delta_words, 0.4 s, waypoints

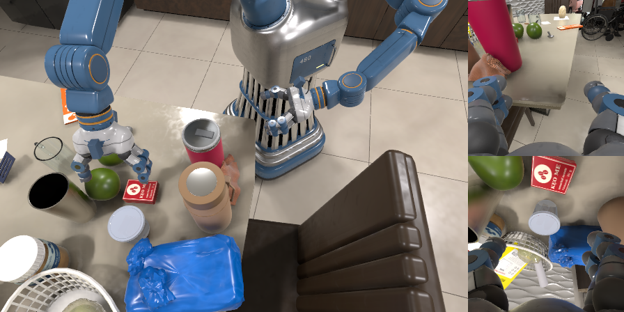R -271 501 250, -3 91 -42, 100 6 7, 100, tips 0 -62 116, 15 60 118, -15 61 118. L 76 605 484, -96 25 -9, -9 0 100, 94, tips 0 59 116, 15 -57 118, -15 -57 117. Camera 682, -4 87 49, 100 4 0

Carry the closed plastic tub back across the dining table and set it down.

done
